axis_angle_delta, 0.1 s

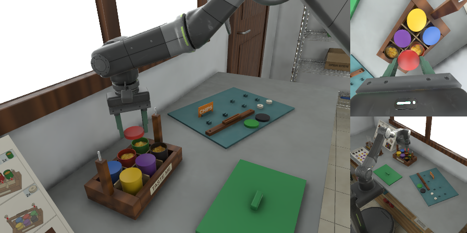R 741 152 163, -1 0 -100, 64 76 0, 59. Base. Camera 299 574 526, 50 -72 -48, -84 -54 -5

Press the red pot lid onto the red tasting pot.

position: 1.9 2.2 -3.6; rotation: 0.25 -0.97 0.04 0.5; gripper: 4.9
base: 0.0 0.0 0.0
